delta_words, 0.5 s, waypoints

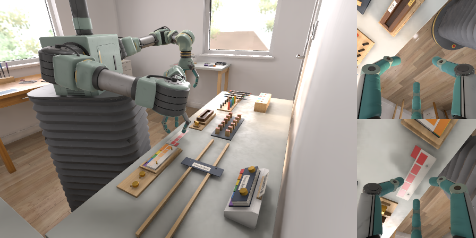R -21 418 782, -1 100 0, -86 0 51, 61, tips 0 -39 146, 33 20 146, -34 19 146. L 37 291 1066, 1 100 0, -70 0 -72, 75, tips 0 46 146, 39 -23 146, -39 -23 146. Base. Camera 460, -1 43 90, 100 3 0

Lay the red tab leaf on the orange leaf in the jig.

R down 31 near 1 tipaway 0t500500500i500500500m499500500 L right 0 close 1t500500500i501500500m499500500 B500500500
